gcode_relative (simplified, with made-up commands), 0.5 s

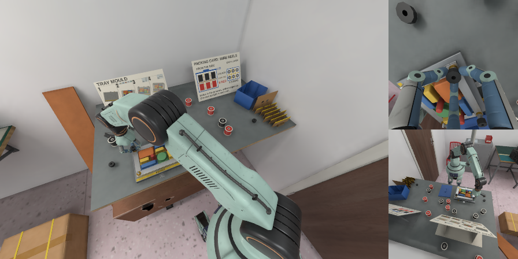R 516 334 884, -1 -1 -100, 53 -85 0, 23, tips 0 -20 145, 18 10 146, -15 11 145. Base. Head -25 52. Camera 40 178 1521, 56 -26 -79, -42 -91 0

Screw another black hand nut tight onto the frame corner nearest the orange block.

G91 G1 X0.2 Y-0.3 Z0.6 A0.1 B0.0 C3.4 S43.3
M100 (thumb) 0.0 -15.6 3.4
M100 (index) 17.0 8.5 3.7
M100 (middle) -15.8 11.1 4.5
